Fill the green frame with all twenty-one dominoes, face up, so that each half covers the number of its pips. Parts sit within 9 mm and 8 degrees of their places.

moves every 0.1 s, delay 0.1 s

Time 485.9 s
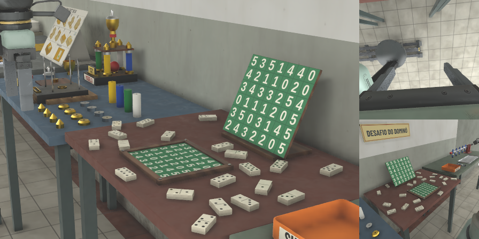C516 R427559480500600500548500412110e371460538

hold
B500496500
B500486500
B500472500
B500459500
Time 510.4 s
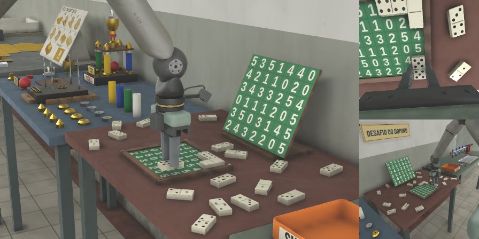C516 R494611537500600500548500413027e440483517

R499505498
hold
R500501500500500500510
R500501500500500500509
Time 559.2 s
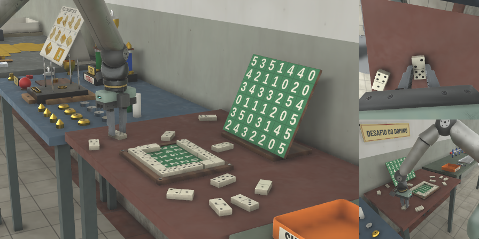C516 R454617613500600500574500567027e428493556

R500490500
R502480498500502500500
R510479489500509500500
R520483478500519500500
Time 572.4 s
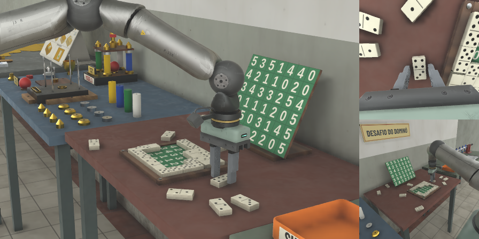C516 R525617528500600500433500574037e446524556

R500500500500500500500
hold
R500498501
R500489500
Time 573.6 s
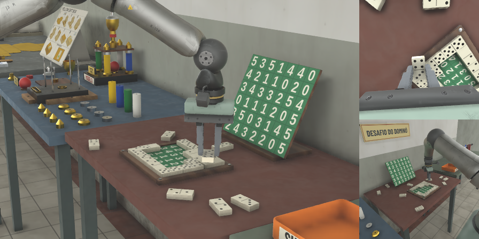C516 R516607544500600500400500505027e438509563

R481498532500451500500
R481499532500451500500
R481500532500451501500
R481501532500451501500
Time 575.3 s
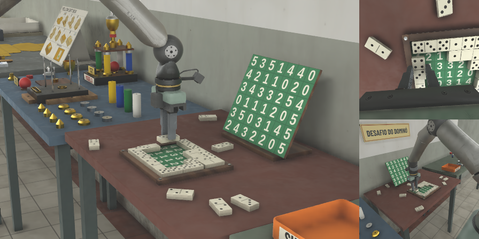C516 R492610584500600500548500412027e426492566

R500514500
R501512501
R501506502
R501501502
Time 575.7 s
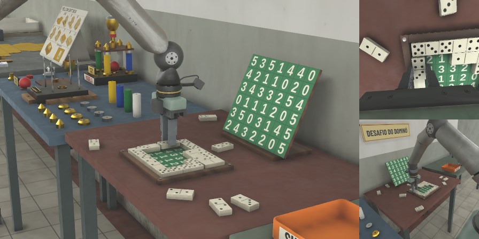C516 R492614584500600500548500412027e427495567

R501500501500500500510
R500500500500500500509
R500499500
R500492500
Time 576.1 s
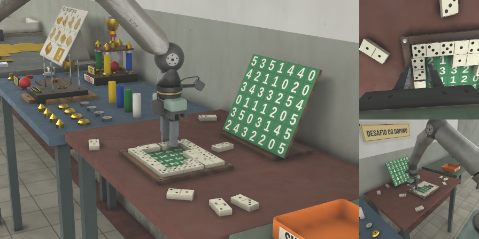C516 R493615585500600500548500412036e428496567

R501486503500500500504
R505489514501502498500
R510495527502504496500
R515497542503507494500
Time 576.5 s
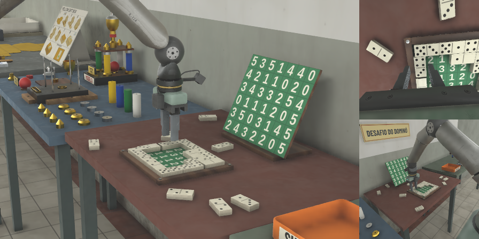C516 R494610587501600501547500412040e426494568

R518495552504508492500
R520495557504509491500
R520497557503509491500
R520498558503509491500
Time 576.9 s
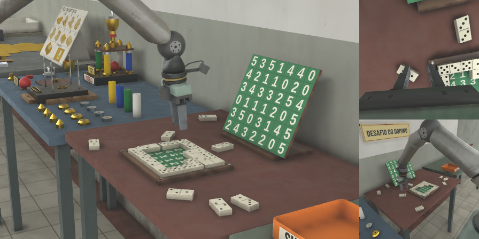C516 R501609608512599505537500407040e425499578

R520499558503508490500
R521501557503508490500
R521503557503509490500
R520504554502509491500
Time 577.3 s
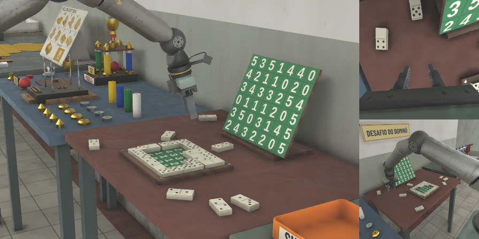C516 R510608634526596506524500403040e423512592

R517505548501507492500
R514508537501505493500
R510509526501504495500
R505506514501502497500
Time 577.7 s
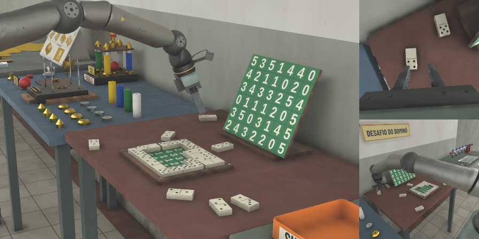C516 R517610654538592504513499401040e423533602

hold
hold
hold
hold
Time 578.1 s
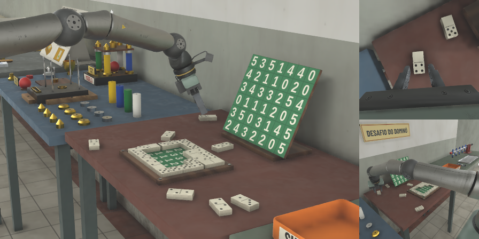C516 R519612658541591504511500401040e424539602

hold
R500507500
R500514500500499500500
R500512500
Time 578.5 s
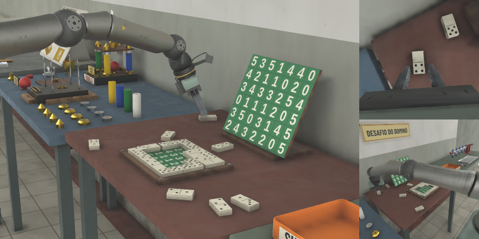C516 R519614658540591505512500401040e424540602

R500504500500500500460
hold
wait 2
R500499500
R500490500
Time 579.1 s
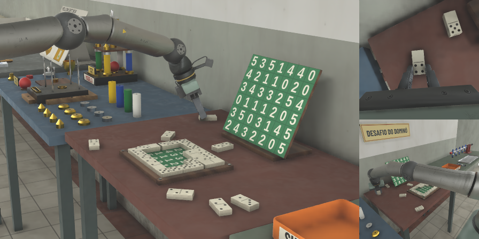C516 R519616658540591505512500401027e424541602

R500480498
R497480486500498500500
R495486472500497500500
R491491457500496500500
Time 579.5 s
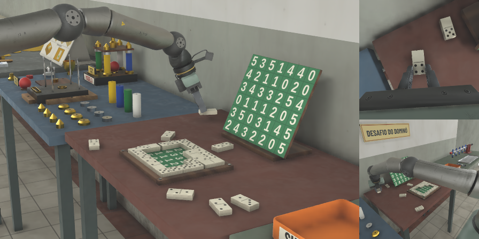C516 R518610655540591505513500401027e423533602

R488494446500495500500e490443482
R486496441500495501500e493449476
R486497441499495501500
R487499441499494501500
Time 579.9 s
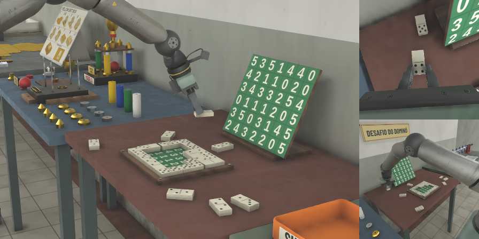C516 R514606634540591509520501402027e419509594

R487499440500494501500
R487499441500495501500
R487500442500495500500
R487501442500494500500
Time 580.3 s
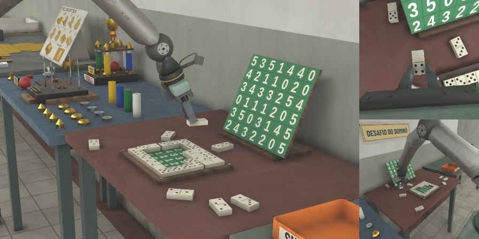C516 R508606608539591512529500404027e420493578

R487501441499494501500
R487501441499494501500
R487502442500495500500
R488503442501495500500
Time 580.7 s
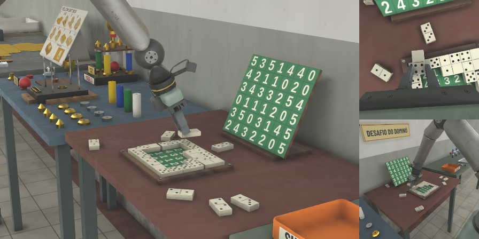C516 R502606582538591515537499407027e422485556

R488503443500494500500
R488504445500494501500
R489504450500495501500
R492504461500497500500
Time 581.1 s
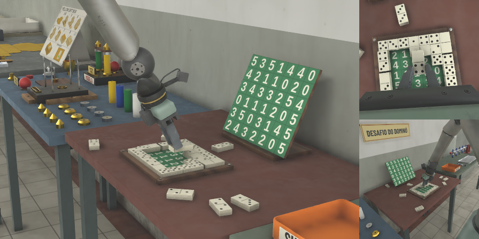C516 R497608557536591518545500411027e422482531

R494503473500498500500
R497502486
hold
hold
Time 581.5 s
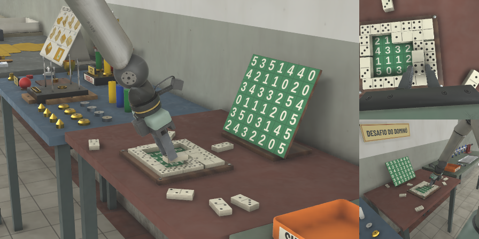C516 R494609545536591520548500413027e421483519

R500500500
hold
hold
R500506500
R499512499500501500500
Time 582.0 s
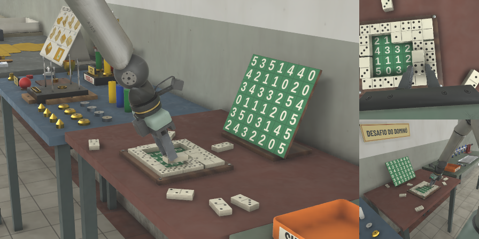C516 R494609545536591519548500412027e421483519

R499510498
R499504497
hold
R500501499500500500510
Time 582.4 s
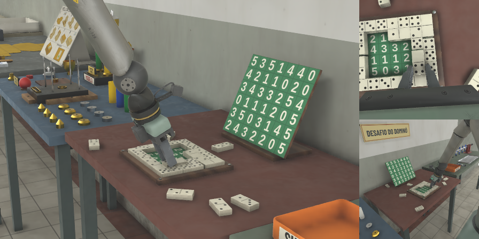C516 R494612544536591519548500412027e423485518

R500501499500500500509
hold
hold
R500499500
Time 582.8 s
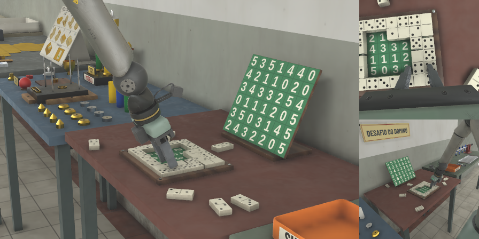C516 R494613544536591519548500412036e423485518

R500492500
R501487498500501500504
R503491487498507504500
R506498473496515509500
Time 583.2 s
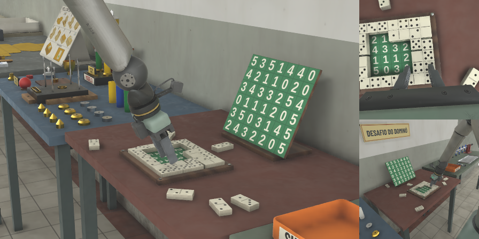C516 R494609542535592518546500411040e421483518

R509500460496522514500
R511499450496528517500
R511501449496528518500
R510505453498526517500
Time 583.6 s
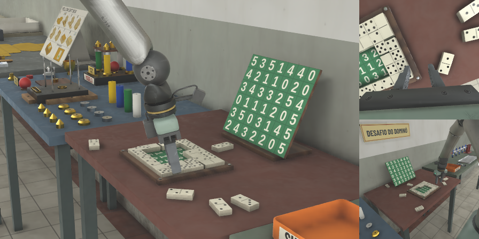C516 R498609524518598503512501401040e424484527

R507509462499521513500
R505510474500514509500
R502507488500507504500
R501503496500502501500
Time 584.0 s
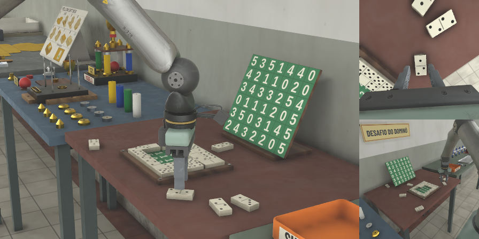C516 R501612510500600500484500401040e433495527

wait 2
R500500500
hold
R499504500
R499510500
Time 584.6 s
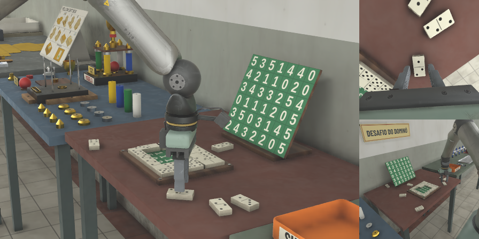C516 R501613509500600500484500401040e434496527

R499512500
hold
R499501500500500500460
hold
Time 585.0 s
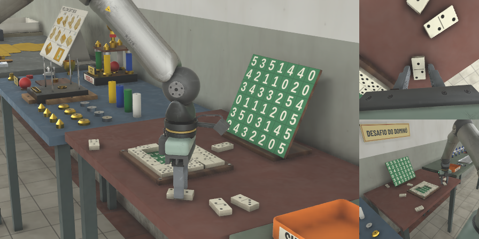C516 R500617509500600500484500401040e435497526

hold
hold
R500495500
R500484500
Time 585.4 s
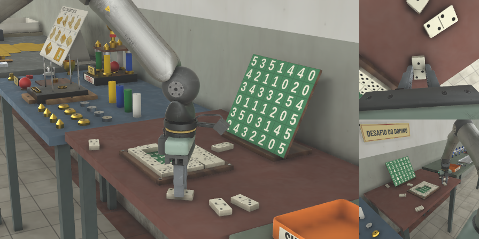C516 R500616509500600500484500401027e435497526

R500479508500503500500
R500481522500509500500
R500486539500515500500
R500490553500520500500
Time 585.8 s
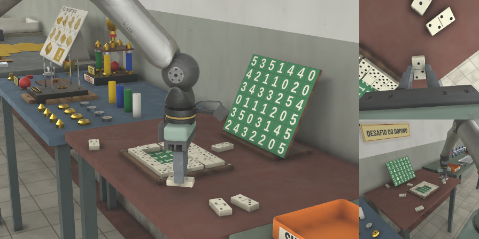C516 R500609514500600500478500403027e432493530

R500494561500523501500
R500498563500524501500
R500500563500525500500
R500501563500525500500
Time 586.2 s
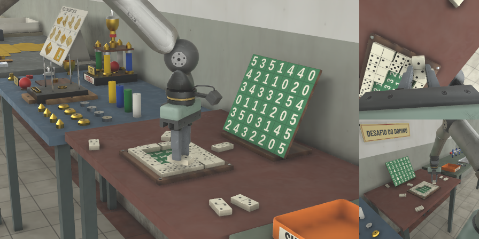C516 R500606539500600500447500415027e430491547

R500503561500524500500
R500505557500522500500
R500506548500518499500
R501507536500514499500
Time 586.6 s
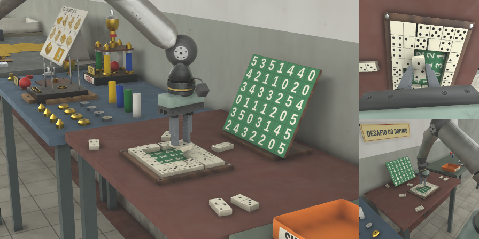C516 R500607565500600500420499440027e428494564

R500505521500509500500
R500503509
hold
R500500500501500500500
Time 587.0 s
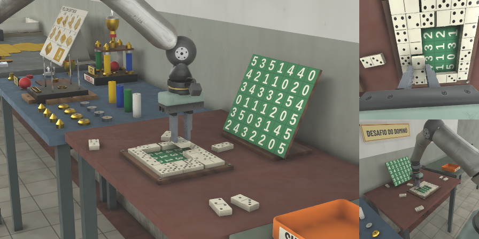C516 R500610576500600499413500452027e428497571

hold
hold
R500507500
R501513499
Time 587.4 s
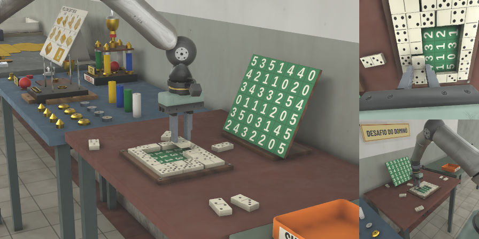C516 R500610576500600500412500452027e428497570

R502511499
R503505499
hold
R501500500500500500510
